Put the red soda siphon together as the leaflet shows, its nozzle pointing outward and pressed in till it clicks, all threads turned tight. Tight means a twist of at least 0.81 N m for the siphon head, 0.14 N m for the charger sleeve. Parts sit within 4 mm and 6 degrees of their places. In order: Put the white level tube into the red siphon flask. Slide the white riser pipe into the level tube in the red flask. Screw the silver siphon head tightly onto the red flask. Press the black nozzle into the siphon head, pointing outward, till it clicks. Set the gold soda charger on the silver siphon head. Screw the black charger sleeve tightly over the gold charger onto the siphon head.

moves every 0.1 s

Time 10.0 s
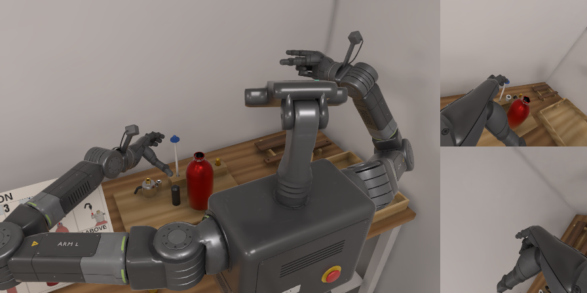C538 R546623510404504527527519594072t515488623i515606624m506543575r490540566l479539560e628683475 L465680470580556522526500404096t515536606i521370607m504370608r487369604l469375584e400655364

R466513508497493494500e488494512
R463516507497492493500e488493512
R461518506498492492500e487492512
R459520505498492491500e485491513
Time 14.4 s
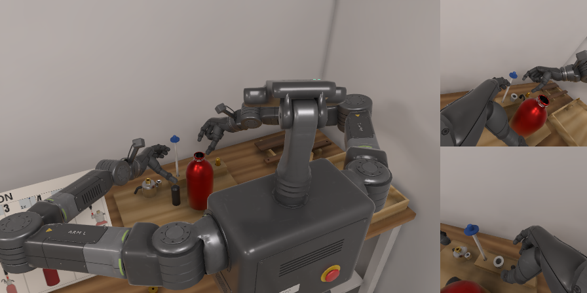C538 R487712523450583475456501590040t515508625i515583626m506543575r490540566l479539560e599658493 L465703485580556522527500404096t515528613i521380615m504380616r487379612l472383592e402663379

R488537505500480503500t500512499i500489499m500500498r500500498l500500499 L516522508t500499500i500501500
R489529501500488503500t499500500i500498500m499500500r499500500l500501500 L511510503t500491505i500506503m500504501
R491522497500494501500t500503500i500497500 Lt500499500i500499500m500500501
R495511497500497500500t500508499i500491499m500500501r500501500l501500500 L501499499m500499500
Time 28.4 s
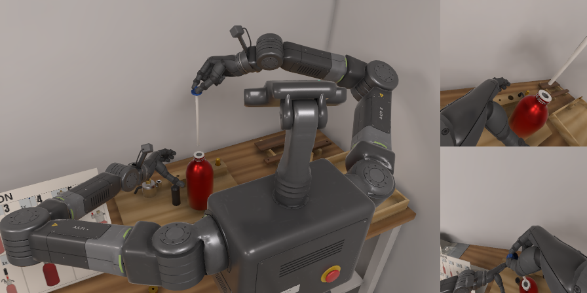C538 R486638493431564465458503591002t515533624i517555626m507545563r490543556l478542551e604630488 L469707487580556523527500404096t515526615i521380615m504380617r487379613l472383592e403664384

R506517494499498500500
R502509497
hold
hold
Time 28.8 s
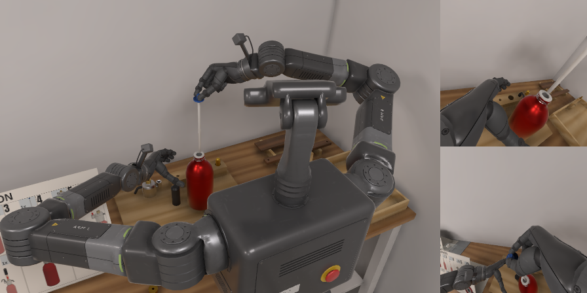C538 R486641492432564464457504590002t515533624i517555626m507545563r490543556l478542551e606633489 L469707487580556522527500404096t515526615i521380615m504380617r487379613l472383592e403664384

hold
R499504500499500500500
R497513502498500500500
R498526502
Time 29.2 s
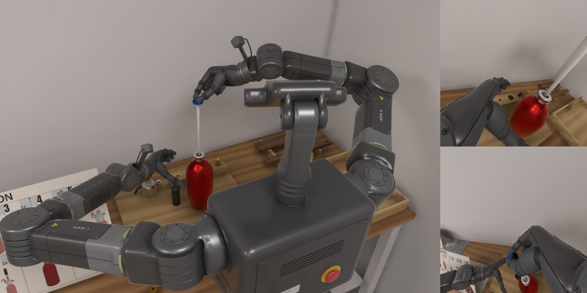C538 R486644492432563463457505590002t515533624i517555626m507545563r490543556l478542551e606634489 L469707487580556523527500404096t515526615i521380615m504380617r487379613l472383592e403664384

R500536500
R501547499e506520502
R501555498e505522502
R501558499
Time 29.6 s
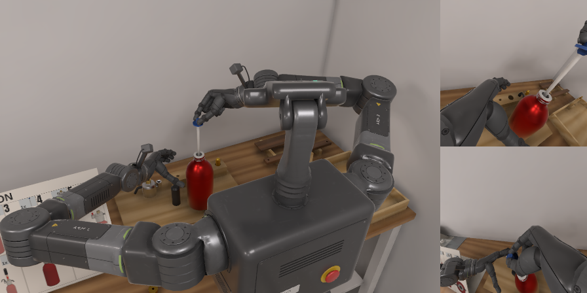C538 R485662492432563463457505590002t515533624i517555626m507545563r490543556l478542551e608642490 L469707487580556522527500404096t515526615i521380615m504380617r487379613l472383592e403664384

R501558499
R501554499
R501545499
R501532499
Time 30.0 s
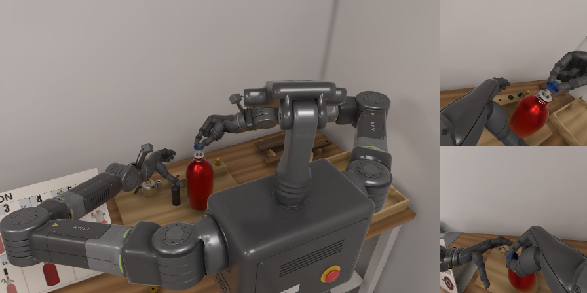C538 R486686492432563463456506590002t515533624i517555626m507545563r490543556l478542551e608655491 L469707487580556523527500404096t515526615i521380615m504380617r487379613l472383592e403664384

R501521499e499510500
R500510499
hold
hold
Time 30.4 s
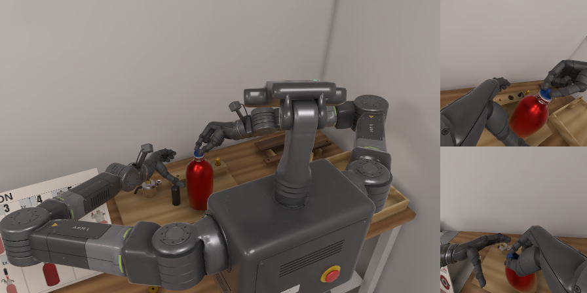C538 R485690492432563463457505590002t515533624i517555626m507545563r490543556l478542551e608657491 L469707487580556523527500404096t515526615i521380615m504380617r487379613l472383592e403664384

hold
Rt501504499i500495499
Rt500499500i500499500
Ri500501500
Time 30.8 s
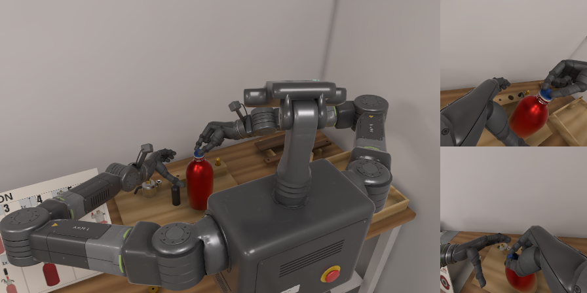C538 R485690492432563463457505590004t515531624i516555626m507545563r490543556l478542551e608657491 L469707487580556523527500404096t515526615i521380615m504380617r487379613l472383592e403664384

Rt500499500i500502500
Rt500498500i500502500
Rt500497500i500503500
Rt500492500i499510500m500499504r500499504l500499503
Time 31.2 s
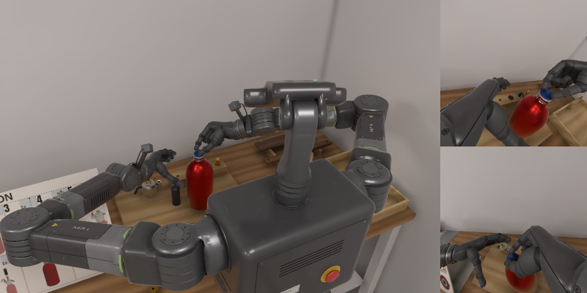C538 R485690492432563463457505590008t515529624i516559626m507545563r490543556l478542551e608657491 L469707487580556523527500404096t515526615i521380615m504380617r487379613l472383592e403664384

Ri499512500
Rt500496500m500499507r500498507l501498506
R501499499t501500500i499504499m500500504l500499503
Rm499501504r500501503l500500503
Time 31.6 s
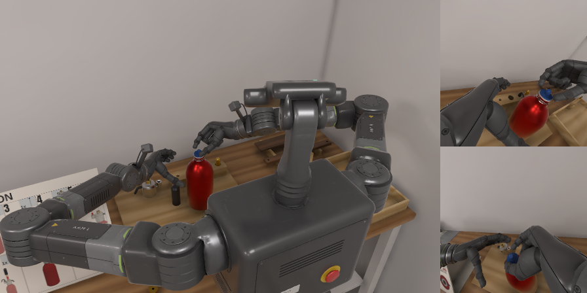C538 R485690492432563463457505590018t515524624i515569625m507544570r490541563l478539556e608657491 L469707487580556523527500404096t515526615i521380615m504380617r487379613l472383592e403664384

Rt500501500m499500502r500500502l500500502
R504495501m500500502r500500502 L498499494
R508489505501500499500m500500502r500499502l501500502 L493499484
R503485507503500496500m500500502 L486499471
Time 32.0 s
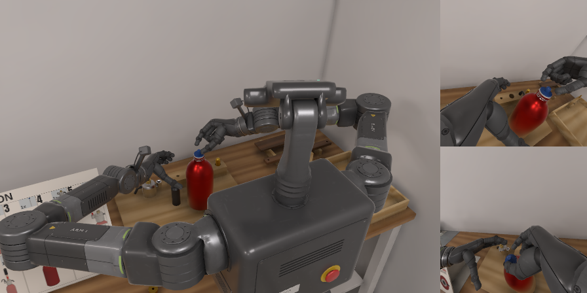C538 R487688494432564464457505590017t515524624i515570625m506544572r490541565l479540559e609656491 L467707483580556523527500404096t515526615i521380615m504380617r487379613l472383592e402664381

R488487508505499491500l500500501 L480499459
R469495507508498486500m500500502 L476500451
R454505507511498482500e437477514 L474500448
R448516506512498480500m500500501e426481510 L474500449
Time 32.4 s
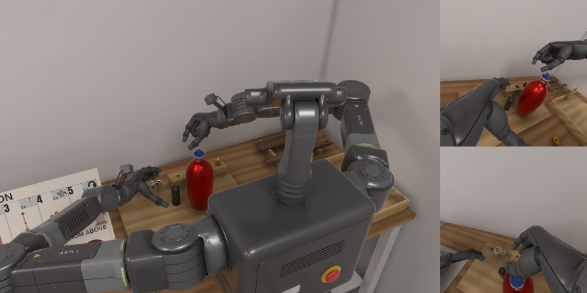C538 R474688497448580471455502589017t515525624i515570625m506544574r490540566l478539559e593648494 L458707463580556523528500404096t515526615i521380615m504380617r487379613l472383592e401664359

R449524506512498479500e424486503 L476499451
R452531506513498479500e421493496 L481499457
R455535505513497479500e422499489 L487499468
R459536505512497480500e426505483 L493498481
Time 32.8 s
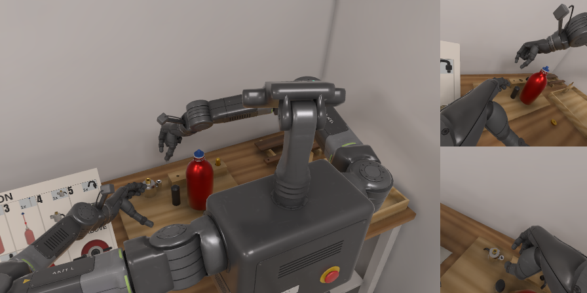C538 R455702499475596486452500588017t515525624i515570625m506544574r490540566l478539559e562644492 L450707447580556523528500404096t515526615i521380615m504380617r487379613l472383592e404660340

R462538505510498481500e429510477
R467538505509498484500e438520475 L501499498
R472538504508498487500e448532475
R480535502506499491500e464538479 L502499500
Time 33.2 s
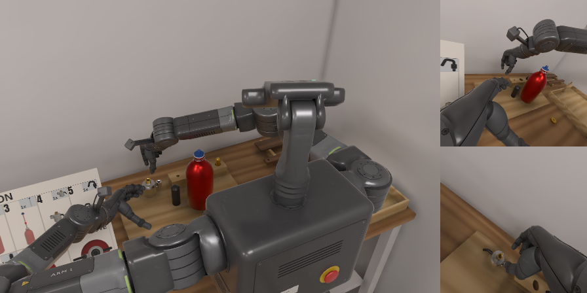C538 R443716501495600497449500586017t515525624i515570625m506544574r490540566l478539559e537652481 L450707446580556523527500404096t515526615i521380615m504380617r487379613l472383592e405658338

R489530501504500494500e476535483
R497521500e490524491
R500508500e497511496
hold
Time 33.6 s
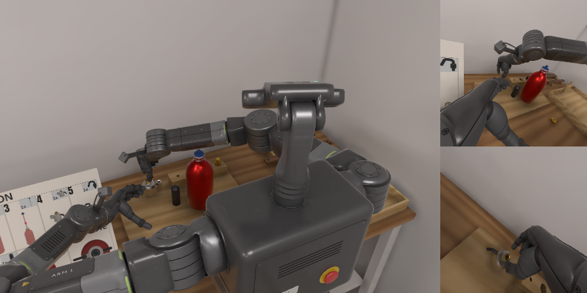C538 R440725501500600500449500586017t515525624i515570625m506544574r490540566l478539559e532662477 L450707446580556523527500404096t515526615i521380615m504380617r487379613l472383592e405659338

hold
hold
hold
Rt500496500i500505501m500500504r500500501
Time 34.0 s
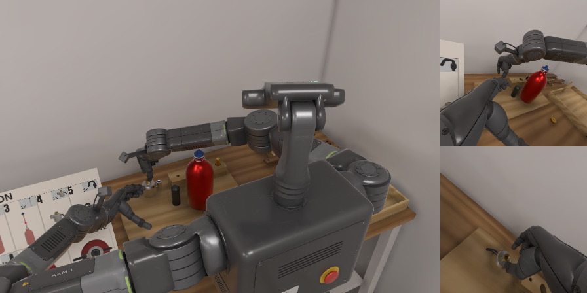C538 R440725501500600500449500586017t515524624i515570625m506544574r490540566l478539559e532662477 L450707446580556523527500404096t515526615i521380615m504380617r487379613l472383592e405659338

Rt500485502i500516502m499502520r500497512l501498505
Rt500473501i502524501m498523542r498512541l501500526
Rt500470498i503527498m497555544r497539553l497524546
Rt500478496i505519497m498552527r497565539l492559538
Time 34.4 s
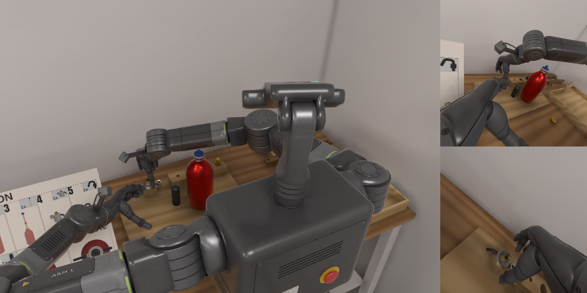C538 R440725501500600500449500586080t515495625i517599626m504581624r488564617l477550601e532662477 L450707446580556523527500404096t515526615i521380615m504380617r487379613l472383592e405659338

Ri504510498m500537507r500547515l493562514
Ri503504499m501516500r501524500l496537495
Rr500511498l500514493
hold
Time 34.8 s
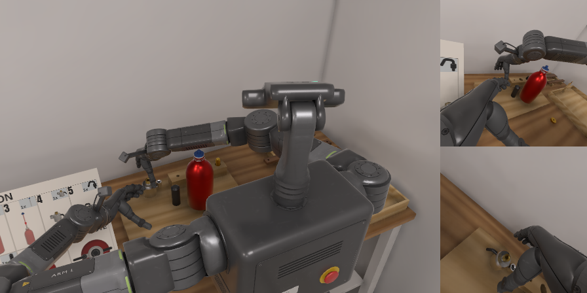C538 R440725501500600500449500586096t515488623i521605624m504606626r488604623l473600605e532662477 L450707446580556523527500404096t515526615i521380615m504380617r487379613l472383592e405659338

hold
Rr500502499l499504498
hold
hold
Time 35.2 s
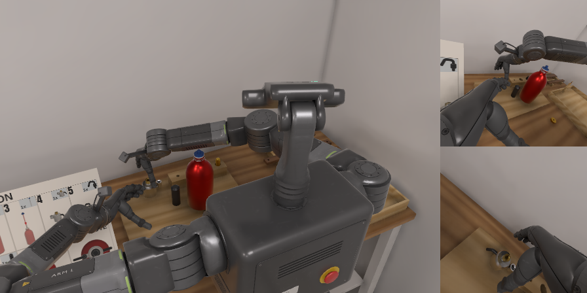C538 R440725501500600500449500586096t515488623i521605624m504606626r487607621l472604603e532662477 L450707446580556523527500404096t515526615i521380615m504380617r487379613l472383592e405659338

hold
hold
hold
hold
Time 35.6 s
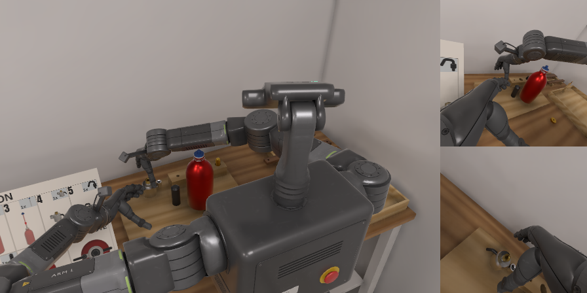C538 R440725501500600500449500586096t515488623i521605624m504606626r487607621l472604602e532662477 L450707446580556523527500404096t515526615i521380615m504380617r487379613l472383592e405659338

hold
hold
hold
hold
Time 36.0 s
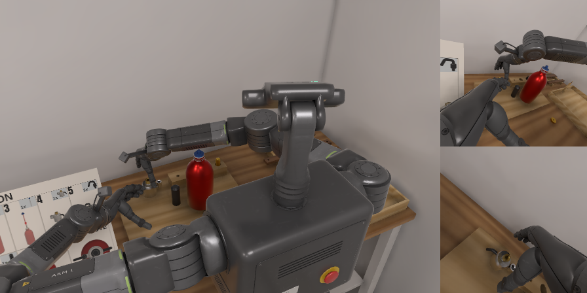C538 R440725501500600500449500586096t515488623i521605624m504606626r487607621l472604602e532662477 L450707446580556523527500404096t515526615i521380615m504380617r487379613l472383592e405659338

hold
hold
hold
hold
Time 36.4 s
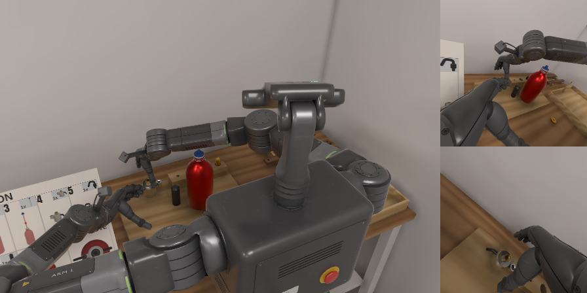C538 R440725501500600500449500586096t515488623i521605624m504606626r487607621l472604602e532662477 L450707446580556523527500404096t515526615i521380615m504380617r487379613l472383592e405659338

hold
hold
hold
hold
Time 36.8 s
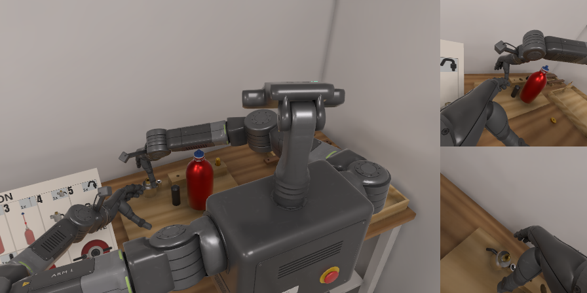C538 R440725501500600500449500586096t515488623i521605624m504606626r487607621l472604602e532662477 L450707446580556523527500404096t515526615i521380615m504380617r487379613l472383592e405659338

hold
hold
hold
hold
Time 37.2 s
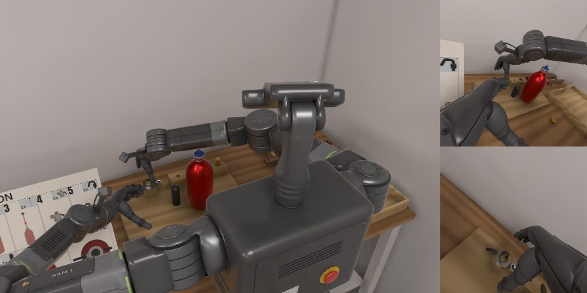C538 R440725501500600500449500586096t515488623i521605624m504606626r487607621l472604602e532662477 L450707446580556523527500404096t515526615i521380615m504380617r487379613l472383592e405659338

Re497496498
Re494487497
Re494483497
Re493481496
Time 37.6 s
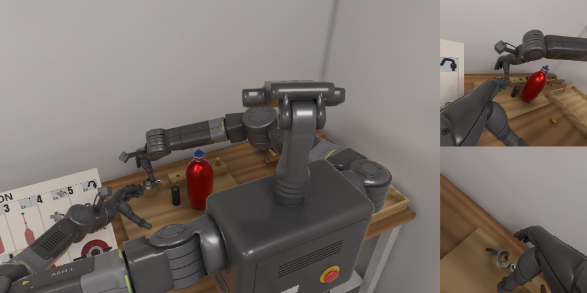C538 R440725501500600500449500586096t515488623i521605624m504606626r487607621l472604602e531658476 L450707446580556523527500404096t515526615i521380615m504380617r487379613l472383592e405659338

Re492482495
Re493482494
hold
hold
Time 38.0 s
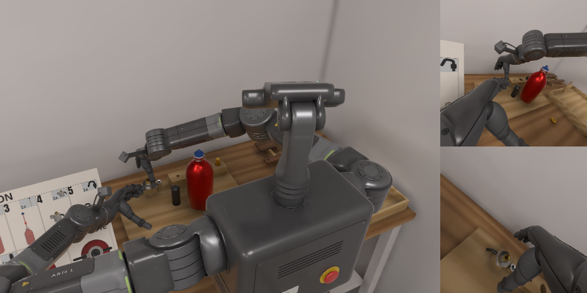C538 R440725501500600500449500586096t515488623i521605624m504606626r487607621l472604602e529651475 L450707446580556523527500404096t515526615i521380615m504380617r487379613l472383592e405659338

hold
hold
hold
hold
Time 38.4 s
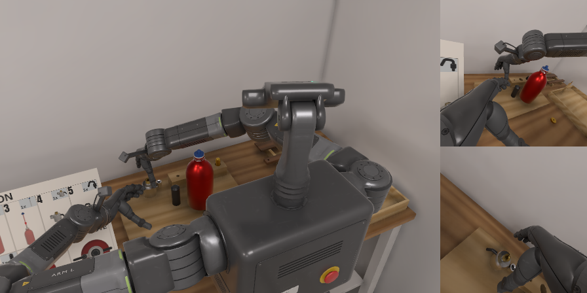C538 R440725501500600500449500586096t515488623i521605624m504606626r487607621l472604602e529652475 L450707446580556523527500404096t515526615i521380615m504380617r487379613l472383592e405659338

hold
hold
hold
hold
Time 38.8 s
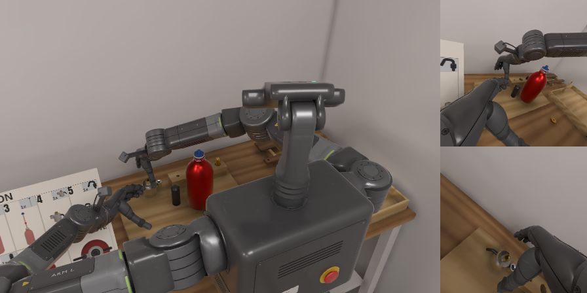C538 R440725501500600500449500586096t515488623i521605624m504606626r487607621l472604602e529652475 L450707446580556523527500404096t515526615i521380615m504380617r487379613l472383592e405659338

hold
hold
hold
hold
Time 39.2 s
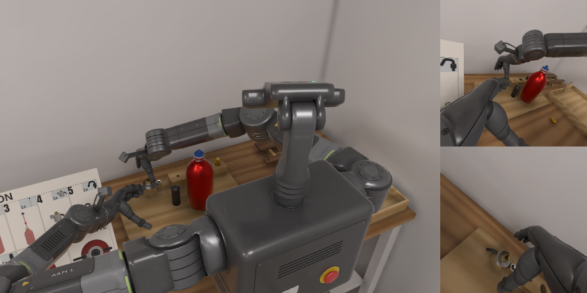C538 R440725501500600500449500586096t515488623i521605624m504606626r487607621l472604602e529652475 L450707446580556523527500404096t515526615i521380615m504380617r487379613l472383592e405659338

hold
hold
hold
hold
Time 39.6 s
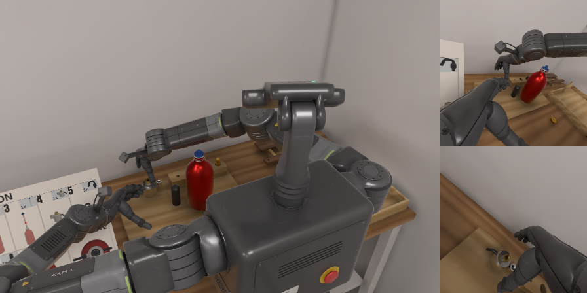C538 R440725501500600500449500586096t515488623i521605624m504606626r487607621l472604602e529652475 L450707446580556523527500404096t515526615i521380615m504380617r487379613l472383592e405659338

hold
hold
hold
hold
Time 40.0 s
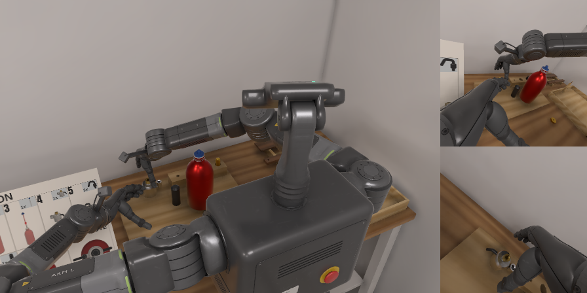C538 R440725501500600500449500586096t515488623i521605624m504606626r487607621l472604602e529652475 L450707446580556523527500404096t515526615i521380615m504380617r487379613l472383592e405659338

hold
hold
hold
hold
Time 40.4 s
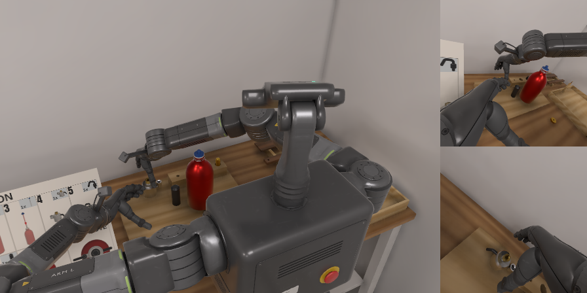C538 R440725501500600500449500586096t515488623i521605624m504606626r487607621l472604602e529652475 L450707446580556523527500404096t515526615i521380615m504380617r487379613l472383592e405659338

hold
hold
hold
hold
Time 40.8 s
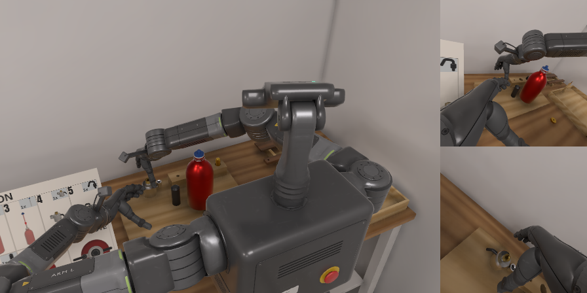C538 R440725501500600500449500586096t515488623i521605624m504606626r487607621l472604602e529652475 L450707446580556523527500404096t515526615i521380615m504380617r487379613l472383592e405659338

hold
hold
R501509499500499500500t500509502i500497501m500498500r500497500l500498501
R502519499t500515502i500492501m500492500r500491500l500494503e499522500
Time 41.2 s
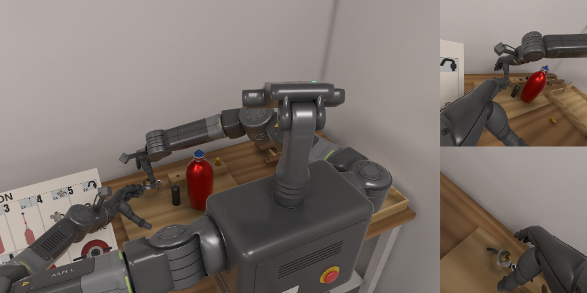C538 R440726501500600500449500586096t515489623i521604625m504605626r487606621l472604603e529652475 L450707446580556523527500404096t515526615i521380615m504380617r487379613l472383592e405659338

R502525499t500517502i500488501m500489500r500487500l500492504e500530500
R502524500t500513500m500489499r500488500e500528498
R502524499500499500500t500504500i500495498m500489500r500488500l501495502e499527497
R501520499t500504500i500494499m500490500r500494500l501493503e500523496
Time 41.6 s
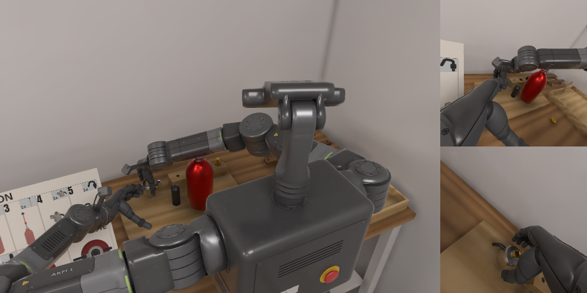C538 R440738501501600500448500585069t515506625i521591626m504590625r488589621l472595607e529664474 L450707446580556523527500404096t515526615i521380615m504380617r487379613l472383592e405659338

R502513499i500497500m500495501r500495500l500491503
R501503499i500495500m500496500r500497500
Rt500502500i500499500m500499500l500497500
Rt501506500i500497500m500499500
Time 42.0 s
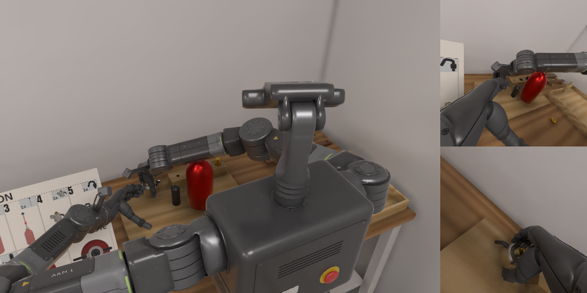C538 R440740501500600500448500585061t515510625i521586626m504585626r488585621l472586609e529667474 L450707446580556523527500404096t515526615i521380615m504380617r487379613l472383592e405659338

Rt500499500i500501500
Rt500508499i500494499m500496499r500494500l500495500
Rt500503500i500496500m500495500r500495500
Rt500504500i500495500m500495500r500495500l500495500
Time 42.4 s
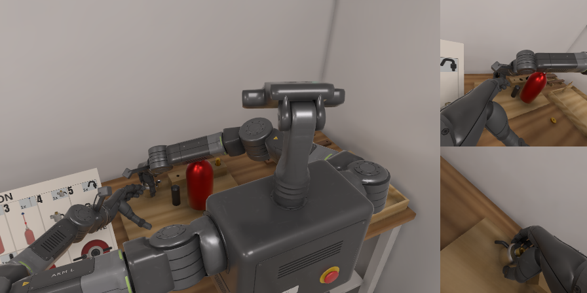C538 R440740501500600500448500585051t515515624i521582625m504582625r488581621l472582609e529667474 L450707446580556523527500404096t515526615i521380615m504380617r487379613l472383592e405659338

Rt500503500i500495500m500495500r500495500l500495500
Ri500495500m500495500r500495500l500495500
Rt500504500i500495500m500495500r500495500l500495500
Rt500499500i500495500m500495500r500495500l500495500
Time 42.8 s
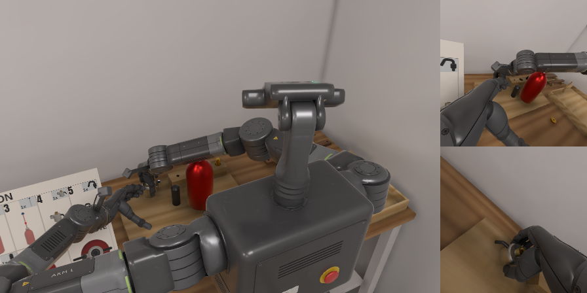C538 R440740501500600500448500585044t515517625i521576625m504576625r488574621l472576609e529667474 L450707446580556523527500404096t515526615i521380615m504380617r487379613l472383592e405659338

Rt500506499i500497499m500498499
Rt502523495i500490498m500495498
Rt503539487i500483496m500492497
R502491499t504541485i499479495m500489497
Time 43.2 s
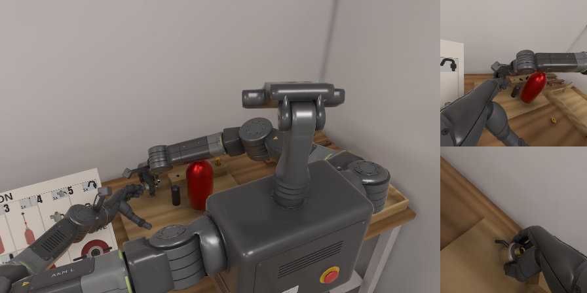C538 R440740501501600500448500585040t515521624i522576625m504576625r488571621l472573609e529667474 L450707446580556523527500404096t515526615i521380615m504380617r487379613l472383592e405659338

R504479499500501500500t504540485i499476494m500486496r500499500l500499500e506498505
R508464498500503500500t504538486r500498500l500498500e513497510
R515452497500506500500i499475493m501485496e519498513
R521445495500508500500t504538485e522493515
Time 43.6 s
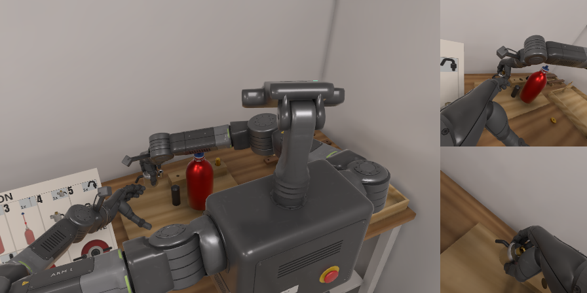C538 R444725500500600500453500588039t515521624i521576625m504576625r488570621l472571609e534666478 L450707446580556523527500404096t515526615i521380615m504380617r487379613l472383592e405659338

R526443494500510500500e520487514
R529443493500511500500e517476513 L505499505
R530440492500512500500 L510499516
R532441492499512500500e515465509 L518501529
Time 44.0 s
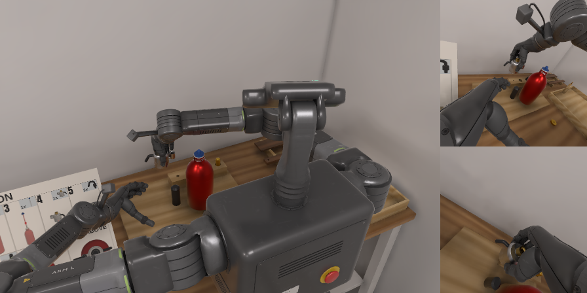C538 R455702498500600501467499594039t515522624i521576625m504576625r488569621l472571609e542658484 L452707450580556522527500404096t515526615i521380615m504380617r487379613l472383592e404660341

R533442492499512499500 L525500542
R536443492499512499500 L530500550
R540449490499513499500e520463504 L532502552
R544459488500513500500e527455503 L533502550
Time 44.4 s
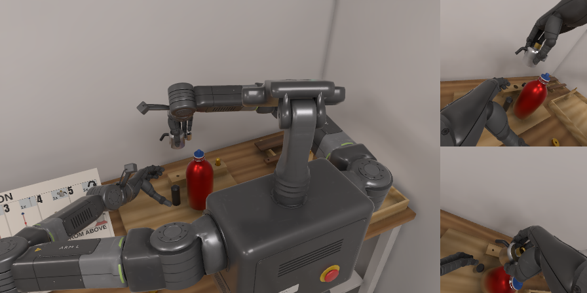C538 R468683496500600500482500598039t515522624i521576625m504576625r488569621l472571609e550644488 L461708468580556522527500404096t515526615i521380615m504380617r487379613l472383592e401663364

R548476486500512500500e532454501 L533503547
R542496488500509499500e529469501 L533505541
R529513492499506499500e518490502 L533511533500500500500
R514517496 L532515524
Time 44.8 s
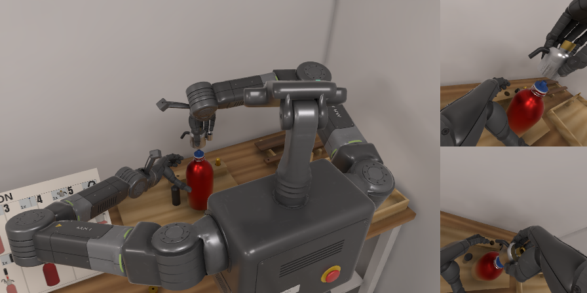C538 R485680492500600500495500600039t515522624i521576625m504576625r488569621l472571609e562632489 L476712487580556521526500403096t515526615i521380615m504380617r487379613l472383592e404668386

R505510498 L531518516
L529518509
L525516505
L518511502
